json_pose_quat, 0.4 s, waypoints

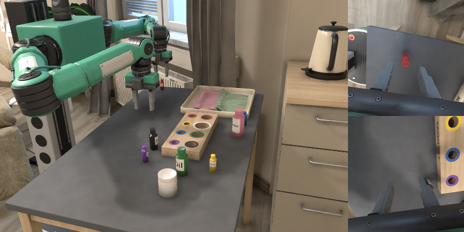R 485 -207 932, 0 1 -100, 100 -1 0, 46. L 355 328 887, 0 0 -100, 100 0 0, 46. Base. Camera 916 -1163 1355, -29 87 -41, 95 30 -4
{"right": {"position": [0.485, -0.207, 0.932], "rotation": [0.002, -0.709, -0.705, -0.004], "gripper": 0.046}, "left": {"position": [0.355, 0.328, 0.887], "rotation": [0.002, 0.708, 0.707, 0.000], "gripper": 0.046}, "base": [0.000, 0.000, 0.000]}

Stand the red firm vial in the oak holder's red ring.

{"right": {"position": [0.485, -0.205, 0.933]}, "left": {"position": [0.356, 0.328, 0.884], "rotation": [-0.002, 0.708, 0.707, -0.002], "gripper": 0.043}}
